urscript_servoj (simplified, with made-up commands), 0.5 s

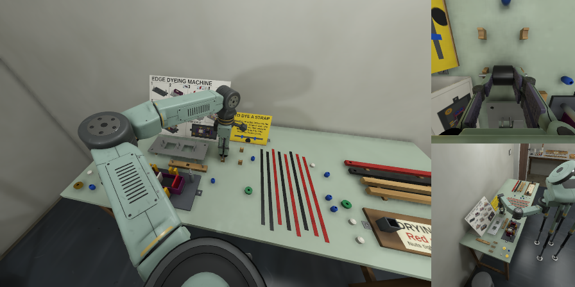R joints -37 103 91 102 77 86 46, 712 -125 56, 0 0 -100, -94 35 0, 39. Torso joints 618. Base. Camera 237 -12 552, 71 -11 -70, -15 -99 0
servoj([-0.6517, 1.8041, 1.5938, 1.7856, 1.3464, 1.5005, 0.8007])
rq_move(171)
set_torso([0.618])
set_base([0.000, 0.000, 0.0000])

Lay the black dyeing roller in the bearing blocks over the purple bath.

servoj([-0.6762, 1.8402, 1.5457, 1.7879, 1.3015, 1.5378, 0.8134])
rq_move(255)
set_base([0.000, 0.000, -0.0001])
